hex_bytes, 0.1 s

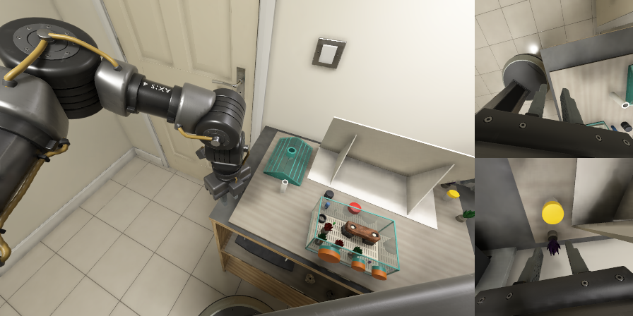R 770 578 411, 11 94 32, -94 0 33, 41. L -23 503 291, 1 100 0, 79 0 61, 26. Base. Head -9 49. Camera 1464, 0 75 66, 100 0 0

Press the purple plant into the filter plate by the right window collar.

80A80481B8008008009FC800800800800800800C3A800800800800800
